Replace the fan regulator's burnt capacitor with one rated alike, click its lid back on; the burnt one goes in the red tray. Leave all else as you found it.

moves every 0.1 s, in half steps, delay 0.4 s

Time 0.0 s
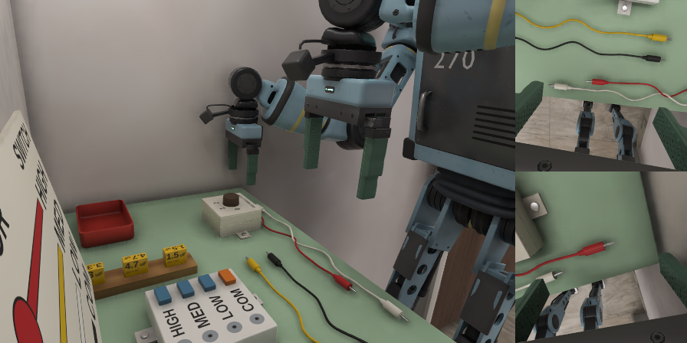C518 R493565448499600500460500592110e565536462 L528535359501600501460500592110e595479321

hold
R501498502504496503500 L501504506500498500500
R505498504507490510500 L504510516500494500485
R506496508513484516500 L509520534500486500500
R509496509517480518500 L513532554500478500485
R512494509517476518500 L518542572500472500500
R516496509517476518500 L519548583500468500486
R520496507517474518500 L521552586500466500500
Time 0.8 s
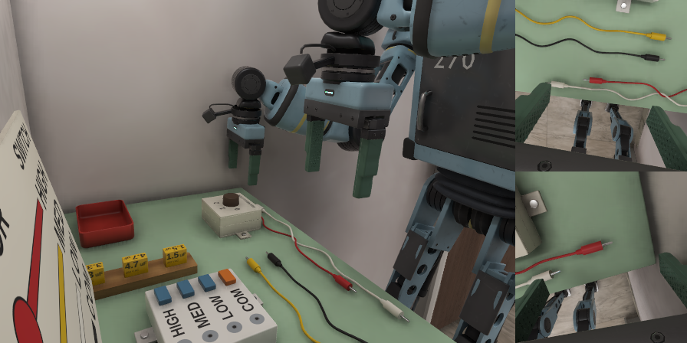C518 R494564449491599507452490587110e568538463 L530538364501600501453500588088e595481321

R523498508517472518500 L521552586501466502500
R517500507512478514500e520520541 L516538564501476502500
Re489510551 L507516530
R500500500e467502556 L501502506500498500500
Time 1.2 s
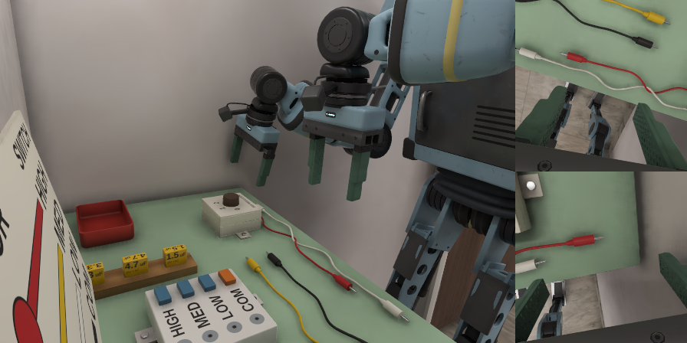C518 R498563450477596515441474577110e575544468 L533547379501600500436500577067e591487328

Re461496558
R500500500502500499500e460492556
Re459488554
R501502502e460486553
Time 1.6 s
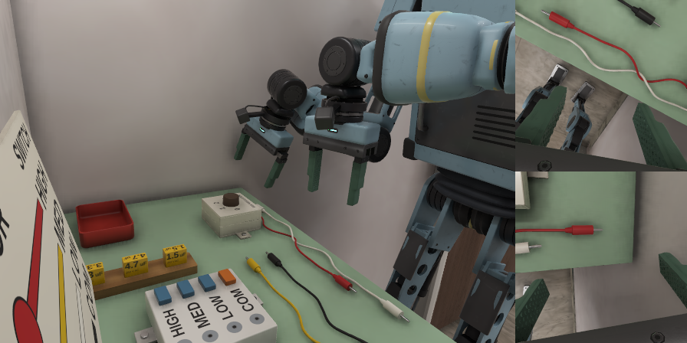C518 R500563451469593518436466569110e574546479 L536552388500600500428500569067e589491332

Re459484551
Re460480549
R498500501
hold
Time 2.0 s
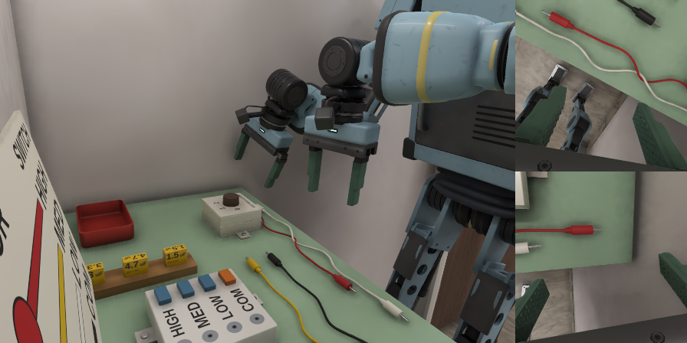C518 R500563451469593519436465569110e566544491 L536552388500600500428500569067e589491332

hold
hold
hold
hold
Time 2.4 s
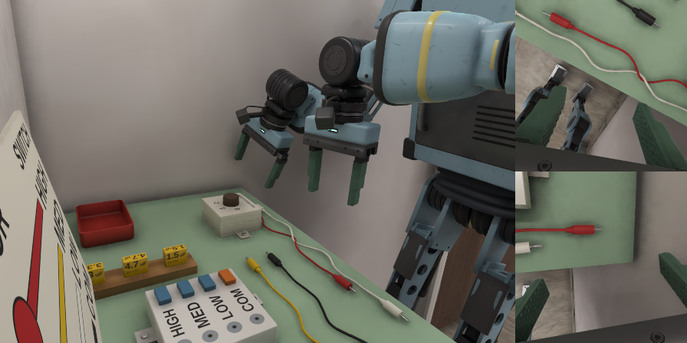C518 R500563451470593518436466569110e565544492 L536552388500600500428500569067e589491332

B500503500
B500510500
B500518500
R503498496 B500525500
B500529500
B500531500
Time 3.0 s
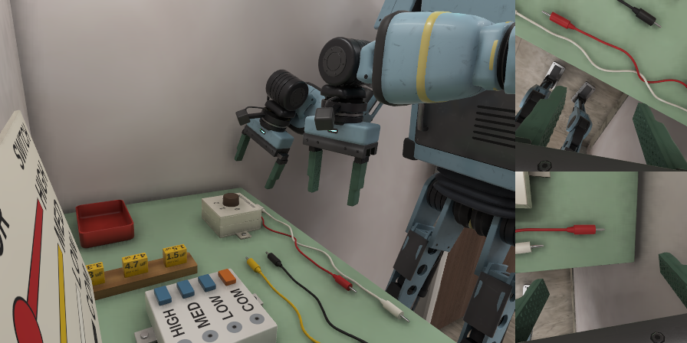C518 R501563450470594518436466569110e565544491 L536552387500600500428500570067e589491330

B500531500
B500529500
B500524500
B500517500
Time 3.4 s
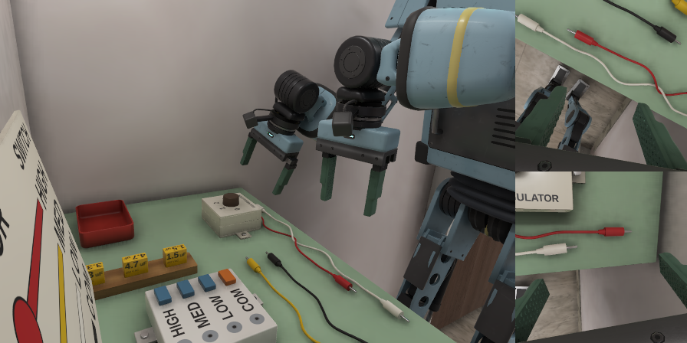C518 R506563438470593518436466569110e570544480 L541552375500600500428500569067e594491319

B500509500
hold
hold
hold
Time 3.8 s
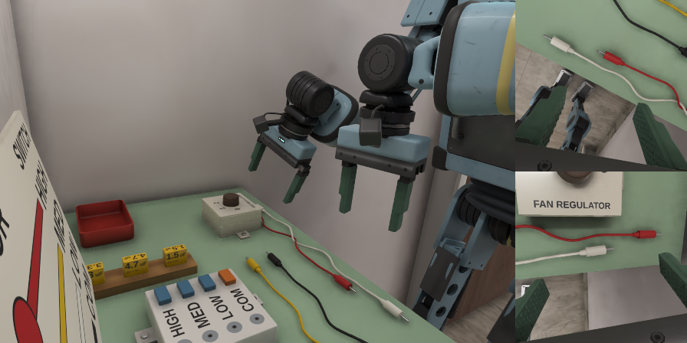C518 R510563428469593519436465569110e574544470 L546552365500600501428500569067e599491309

hold
hold
hold
hold
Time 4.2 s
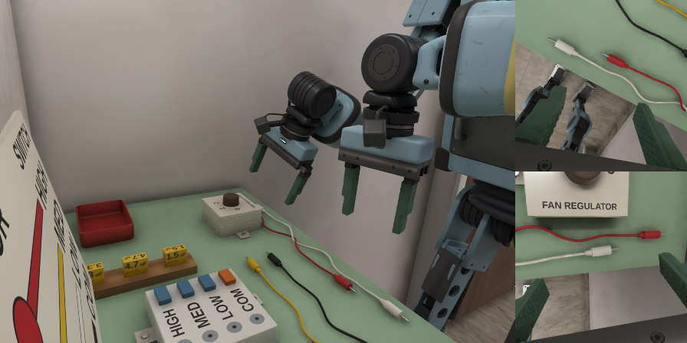C518 R510563428470593518436466569110e575544470 L545552366500600500428500570067e599491309

R524502489495494503500 L500504491500494500485
R549504478488486504500 L499508482500486500500
R573506467483478507500 L500514470500478500500
R585504464480474509500 L499516464500472500500
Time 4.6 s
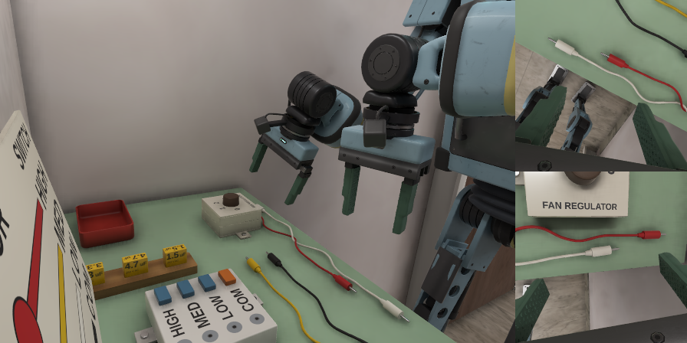C518 R511563428469593518436466569110e575544470 L546552365500600500428500569065e599491309

R593508462477474508500 L499518460500470500500
R594508463476474506500 L500518462500470500500
R595510465478474505500 L499514469500476500500
R594512468477474503500 L499510478498482501500
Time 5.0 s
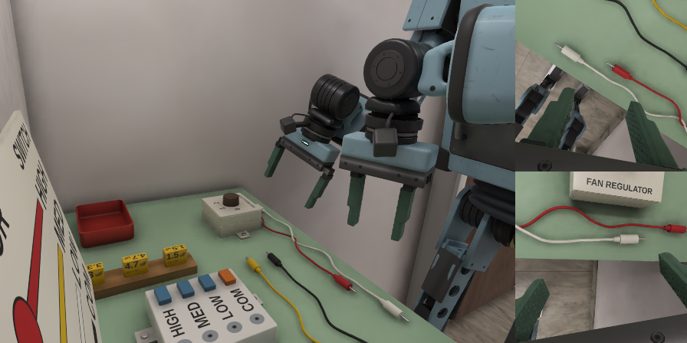C518 R524564422463593503428470562110e586549475 L545555360500600500418500558052e601492306

R580512475480478501500 L501506488
R561510483484482500500 L501502497500498500500
R534506491
R512504498
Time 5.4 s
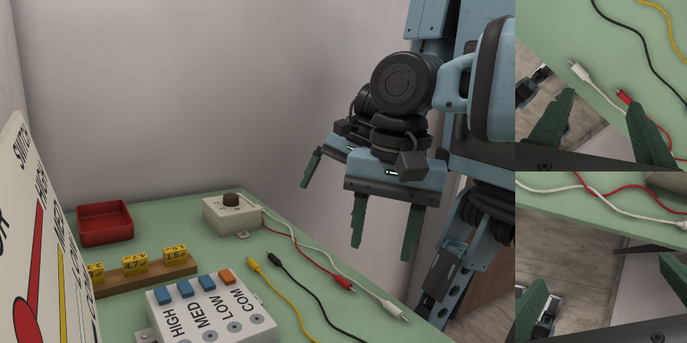C518 R545566414461590480418476552110e602552484 L545558353500600500409500542052e604494304

hold
hold
L500500500
B502500493
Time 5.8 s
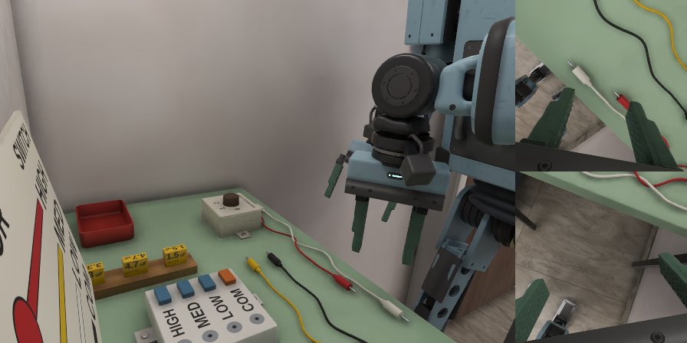C518 R553568412463588470414480547110e608551489 L545558352500600500409500541052e604494303

B507500481
B512500468
B516500456
L497502499 B520500445
B523500436
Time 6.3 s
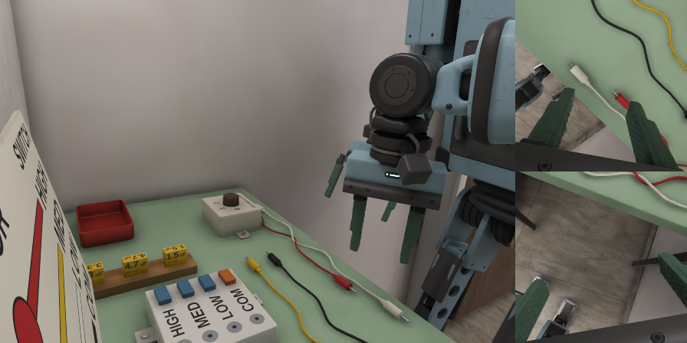C518 R553567414462588471415480549110e609551489 L543558354500600500410500543052e601494304

B525499429
B526499426
B527499424
B527499425
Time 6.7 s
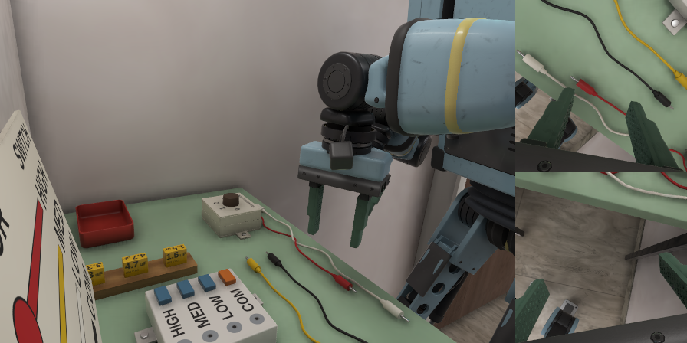C518 R545568426458588479425480564110e614551490 L524558369500600500419500559052e576494308

B526499428
B524500434
B520500442
B517500452
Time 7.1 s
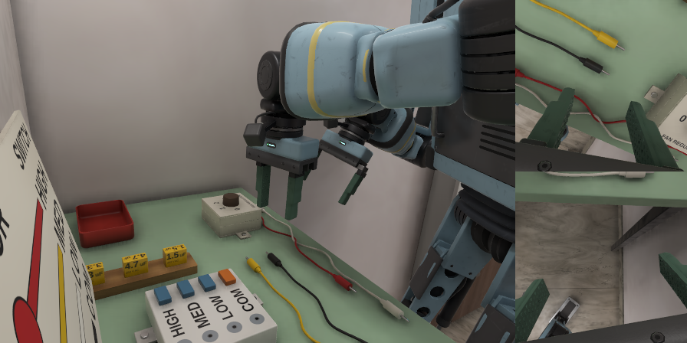C518 R538568443454588489442480579110e620551490 L506558393500600500435500576052e543494321

B513500464
B508500477
B503500490
hold
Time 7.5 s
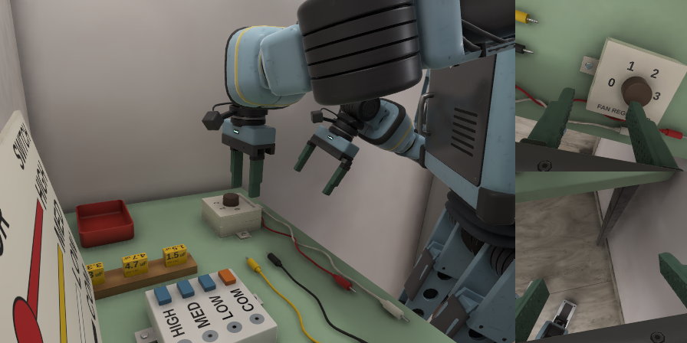C518 R536568456453588496455480587110e625551489 L496558412500600500448500585052e519494336

hold
hold
hold
L489508497
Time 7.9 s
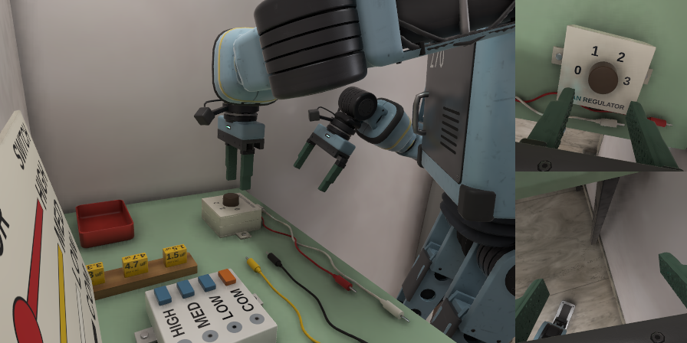C518 R537568459453588498458480588110e626551488 L495558415500600500451500587052e514494341

L482518492
L484532491
L488540495500502500500
L495536498
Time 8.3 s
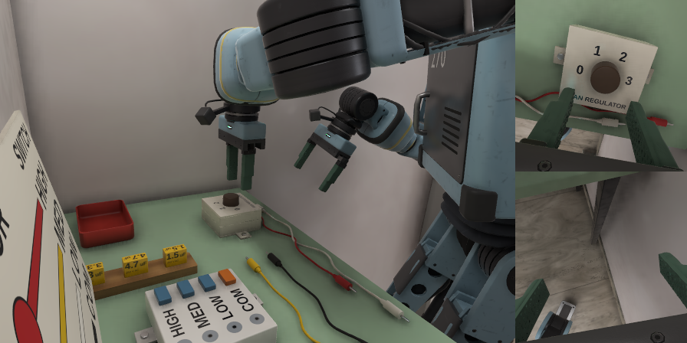C518 R537568459453588498458480588110e626551488 L494559414500600500451500587052e514494340

L498526501
L500512500
hold
L500500500
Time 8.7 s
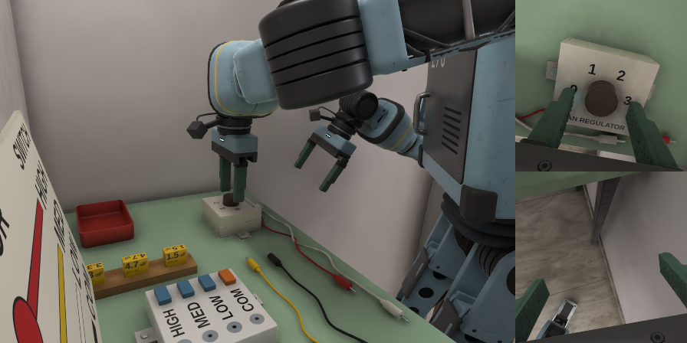C518 R537568458453588498458480588110e626551488 L492566413500600500451500587052e515497341

L500502500500500500460
L500502500500500500460
L500500500500500500460
L500498500500500500467
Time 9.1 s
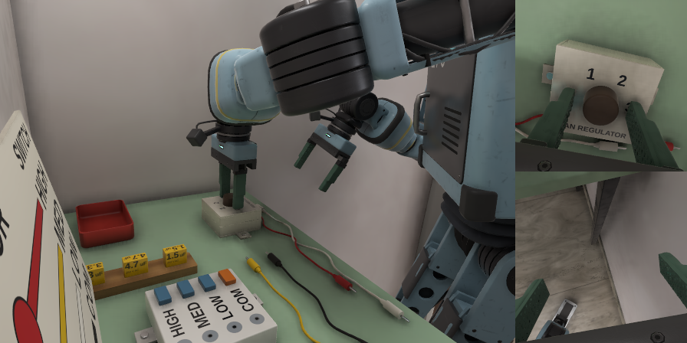C518 R537568458453588498458480588110e626551488 L492568413500600500451500587052e515498341

hold
hold
hold
hold
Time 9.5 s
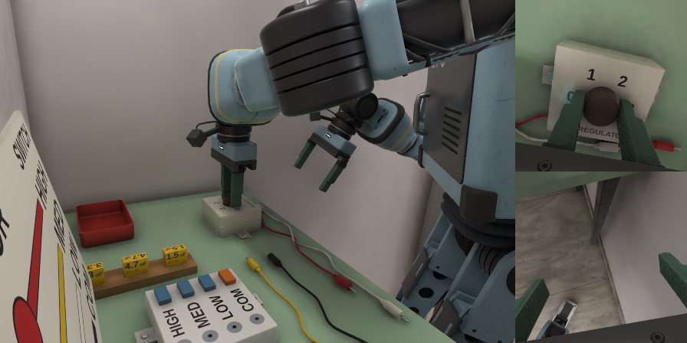C518 R537568458453588498458480588110e626551488 L492568413500600500451500587032e515498341

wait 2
L501490502
L501482502
L501472502
L502472499
L499478498
L499480498
L500488500
hold
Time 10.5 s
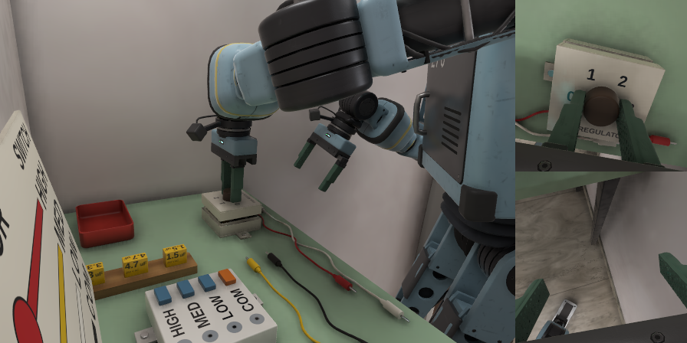C518 R537567458453588498458480588110e626551488 L492564414500600500451500587032e515496341

hold
hold
hold
hold
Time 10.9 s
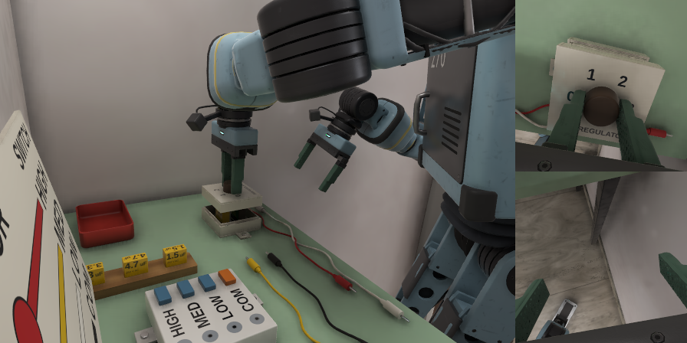C518 R537568458453588498458480588110e626551488 L492561413500600500451500587032e514494340

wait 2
L499490498
L495480496
L477472487
L457476475
L436484462
L423494453
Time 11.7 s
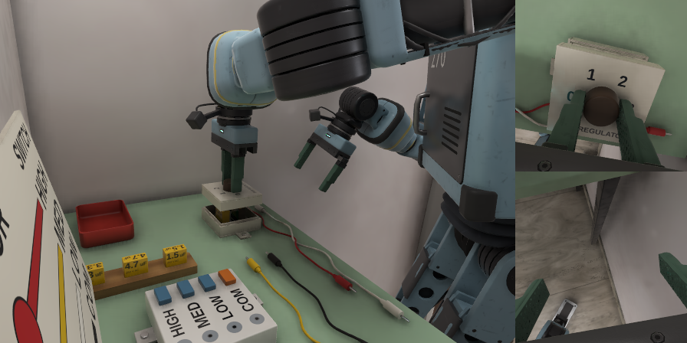C518 R537568458453588498458480588110e626551488 L491558413500600500451500587032e514493340

L420502452
L428510455
L446526468
L466542479
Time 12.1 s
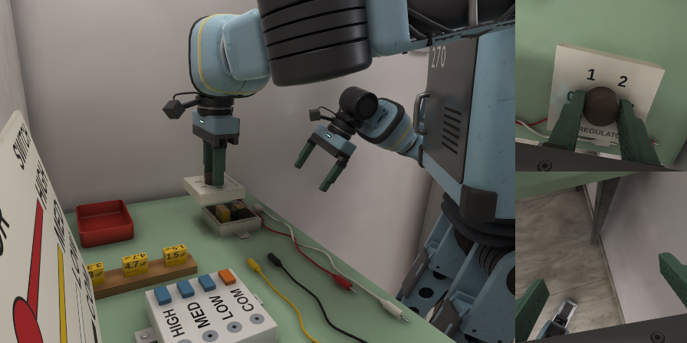C518 R537568458453588498458480588110e626551488 L476555404501600500451500587032e514490338

L486552491
L495554498
L498550501
L500542500
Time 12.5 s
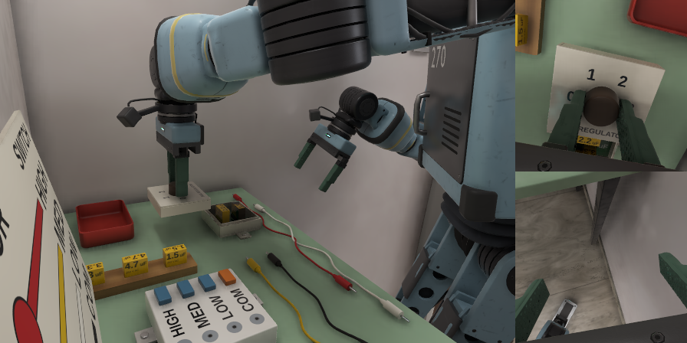C518 R537568458453588498458480588110e626551488 L466562398501600500451500587032e514492339

L502532499
L502522499
L500510500
L500504500498500501520
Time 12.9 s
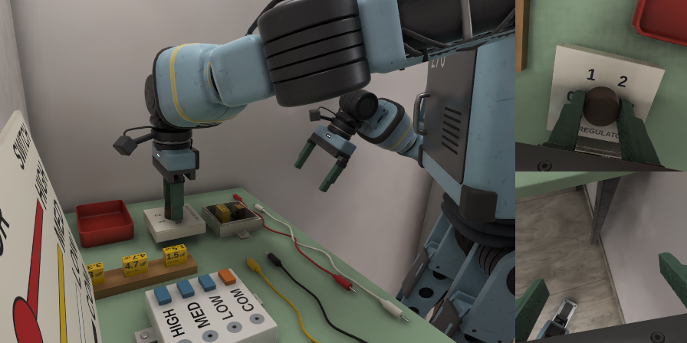C518 R537568458453588498458480588110e626551488 L466572398500600500451500587032e515497342

hold
hold
hold
hold
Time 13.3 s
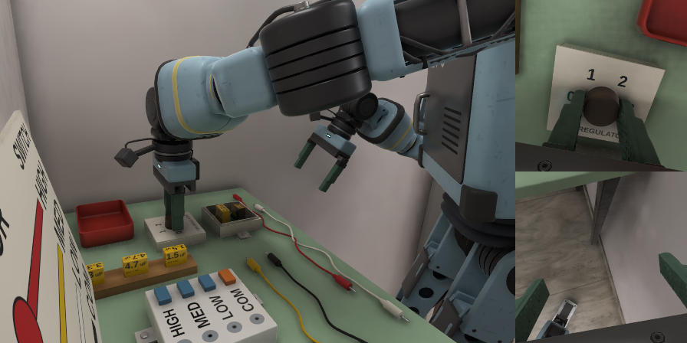C518 R537568458453588498458480588110e626551488 L466574398500600500451500587032e515498343

hold
L500486500
L500468500
L504448503
L511438508502498499494
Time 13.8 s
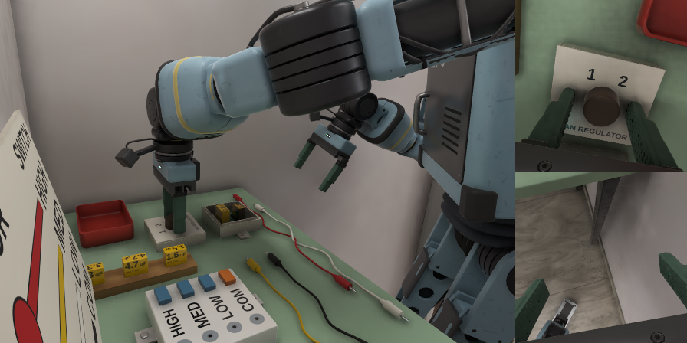C518 R537568458453588498458480588110e626551488 L466574398500600499451500587052e515498343

L533442519
L556456533
L577478547
L587494553
